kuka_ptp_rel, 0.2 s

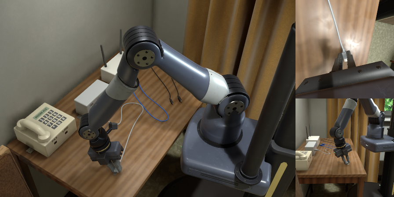R joints -28 57 88 9 54 -76, 387 209 798, -34 -5 -94, -93 -14 35, 16. Torso joints 523. Camera 64 867 1842, 22 -69 -69, -95 -32 2

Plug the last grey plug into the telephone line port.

PTP_REL {A1 -1.03, A2 -2.31, A3 4.28, A4 -1.07, A5 -6.67, A6 1.46}
GRIP(12.7)
